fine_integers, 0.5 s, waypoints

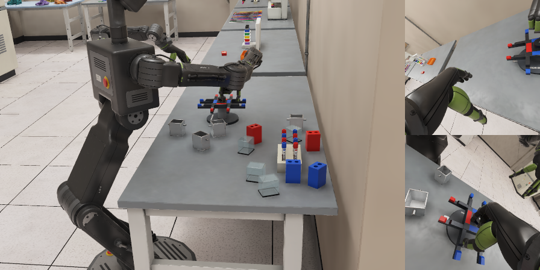R 503 -29 960, -1 -1 -100, -64 77 0, 30, tips 15 14 124, 17 74 125, 6 44 74, -10 40 66, -22 39 59. L 420 275 1049, 0 0 -100, -100 0 0, 96, tips 15 12 123, 21 -106 124, 4 -106 125, -13 -107 122, -28 -104 102. Base. Camera -638 -1641 1606, 48 79 -38, 84 -54 -5
50293,-2872,95972,10607,-29448,26,3028,1495,1357,12445,1681,7411,12523,640,4359,7428,-973,4015,6567,-2160,3919,5900,42036,27457,104892,22217,-22200,43,9600,1506,1199,12309,2110,-10566,12423,400,-10620,12530,-1254,-10689,12155,-2814,-10437,10222,0,0,0

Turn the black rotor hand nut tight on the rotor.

49517,214,95867,10602,-29409,5,3400,1496,1356,12444,1441,8288,12564,638,4361,7440,-974,4019,6570,-2102,3907,5858,42159,27517,104795,22200,-22184,34,9600,1505,1198,12309,2109,-10565,12424,400,-10619,12530,-1254,-10689,12155,-2814,-10437,10222,16,4,-2
